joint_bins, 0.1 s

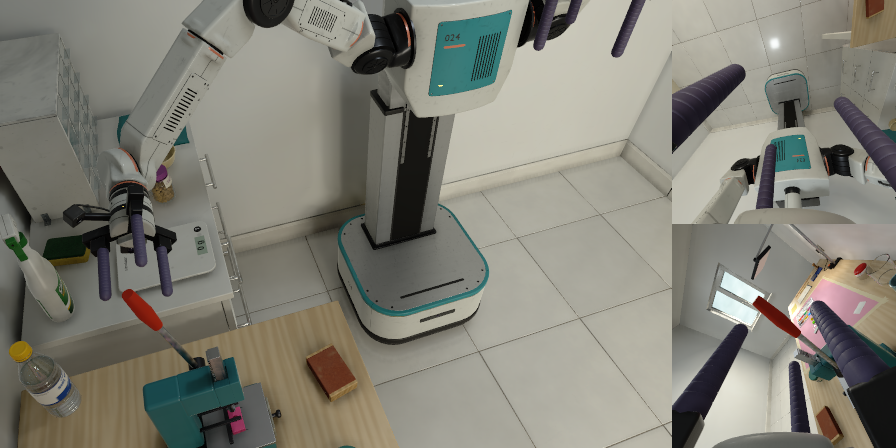R joints 153 42 -55 81 -98 82 36, 581 -808 390, 100 -1 -6, -2 -98 -19, 84. L joints 152 -1 59 59 24 -131 98, 507 -73 615, 0 0 -100, 0 -100 0, 116. Torso joints 717. Camera 1121 -681 1011, -65 22 -73, 32 95 0

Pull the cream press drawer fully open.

127 116 124 138 126 122 132 186 128 128 128 128 128 128 128 255 128
